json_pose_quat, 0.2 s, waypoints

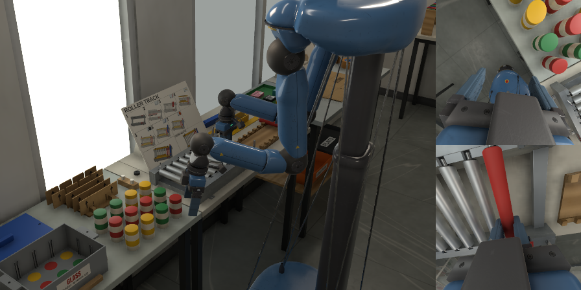R 445 -122 86, 0 0 -100, -12 -99 0, 24. L 302 401 148, 13 11 -99, 64 -77 0, 94. Base. Camera -411 1544 1081, 42 -78 -47, -88 -48 2
{"right": {"position": [0.445, -0.122, 0.086], "rotation": [0.001, 0.998, -0.058, -0.002], "gripper": 0.024}, "left": {"position": [0.302, 0.401, 0.148], "rotation": [0.029, -0.938, -0.337, -0.080], "gripper": 0.094}, "base": [0.000, 0.000, 0.000]}

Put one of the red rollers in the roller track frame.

{"right": {"position": [0.445, -0.122, 0.082], "rotation": [0.000, 0.998, -0.059, 0.000], "gripper": 0.000}}
